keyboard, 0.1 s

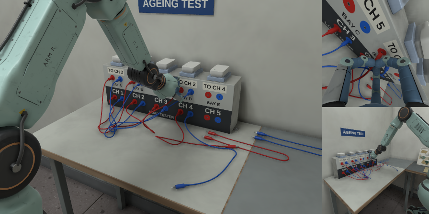R 52 402 956, 45 58 68, 88 -39 -25, 0, tips 0 -8 133, 6 4 131, -7 7 134. Base. Camera 546, -1 43 90, 100 3 0

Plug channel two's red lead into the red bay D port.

> d1 r1 w1 i3 q1 l2 z8
